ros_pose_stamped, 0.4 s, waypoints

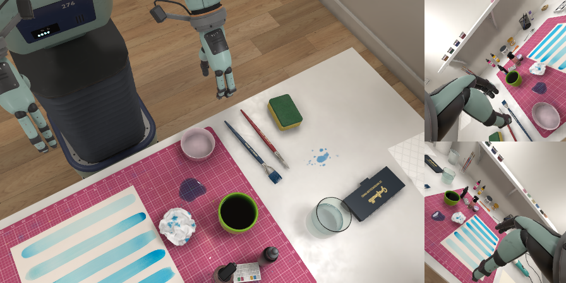R 528 -114 1091, 0 0 -100, 100 0 0, 81, tips 13 -10 103, 18 89 104, 3 90 105. L 563 202 1029, -1 0 -100, -100 0 1, 47, tips 13 -9 105, 18 -69 106, 4 -69 105. Camera 899 -40 1579, -36 28 -89, 52 85 5
right_pose: {position: {x: 0.5278, y: -0.1136, z: 1.0906}, orientation: {x: 0.707, y: 0.707, z: -0.001, w: 0.000}}
right_gripper: {position: 0.0806}
right_thumb: {thumb_x: 0.0126, thumb_y: -0.0103, thumb_z: 0.1033}
right_index: {index_x: 0.0178, index_y: 0.0890, index_z: 0.1043}
right_middle: {middle_x: 0.0034, middle_y: 0.0896, middle_z: 0.1053}
left_pose: {position: {x: 0.5633, y: 0.2017, z: 1.0287}, orientation: {x: 0.708, y: -0.706, z: -0.004, w: 0.003}}
left_gripper: {position: 0.0474}
left_thumb: {thumb_x: 0.0129, thumb_y: -0.0087, thumb_z: 0.1046}
left_index: {index_x: 0.0177, index_y: -0.0688, index_z: 0.1056}
left_middle: {middle_x: 0.0035, middle_y: -0.0686, middle_z: 0.1053}

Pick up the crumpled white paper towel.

right_pose: {position: {x: 0.5275, y: -0.1132, z: 1.0907}, orientation: {x: 0.707, y: 0.707, z: -0.001, w: 0.000}}
left_pose: {position: {x: 0.6173, y: 0.1403, z: 0.9717}, orientation: {x: 0.708, y: -0.707, z: 0.000, w: 0.001}}
left_gripper: {position: 0.0278}
left_thumb: {thumb_x: 0.0128, thumb_y: -0.0164, thumb_z: 0.1047}
left_index: {index_x: 0.0177, index_y: -0.0609, index_z: 0.1057}
left_middle: {middle_x: 0.0036, middle_y: -0.0604, middle_z: 0.1054}
